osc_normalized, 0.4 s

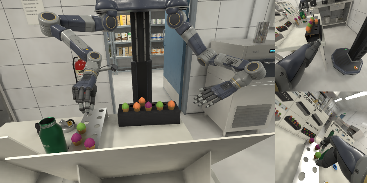R 544 -264 146, 37 -5 -93, 92 -11 38, 48, tips 15 15 124, 24 78 126, 7 78 125, -10 40 66, -21 39 60. L 383 319 57, -44 -14 -89, -25 97 -3, 29, tips 55 -104 74, 27 -141 100, 5 -154 102, -17 -145 97, -40 -123 85. Base. Camera 1067 -94 434, -91 4 -40, 7 100 -4

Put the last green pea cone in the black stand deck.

[0.112, -0.145, -0.010, 0.014, 0.000, -0.060, 0.01, 0.000, 0.000, 0.000, 0.000, 0.000, 0.000, 0.000, 0.000, 0.000, 0.000, 0.000, 0.000, 0.000, 0.000, 0.000, 0.000, 0.000, 0.000, 0.000, 0.000, 0.000, 0.41, 0.000, 0.000, 0.000, -0.002, -0.007, -0.006, 0.000, 0.000, 0.000, 0.000, 0.000, 0.000, 0.000, 0.000, 0.000, 0.000, 0.000, 0.000]
